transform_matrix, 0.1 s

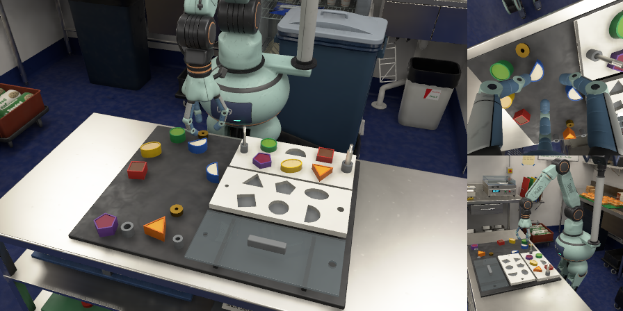R 395 19 104, 0 2 -100, 76 65 2, 53, tips 0 -34 146, 30 17 147, -30 17 146. Base. Camera 1255 361 711, -76 -23 -61, -29 96 0
matrix: -0.653 0.757 0.004 0.395 0.757 0.653 0.021 0.019 0.014 0.016 -1.000 0.104; gripper: 0.053; thumb: 0.000 -0.034 0.146; index: 0.030 0.017 0.147; middle: -0.030 0.017 0.146
base: 0.000 0.000 0.000

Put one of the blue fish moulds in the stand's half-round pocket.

matrix: -0.655 0.755 -0.003 0.394 0.755 0.655 0.001 0.004 0.003 -0.002 -1.000 0.074; thumb: 0.000 -0.035 0.146; index: 0.030 0.017 0.146
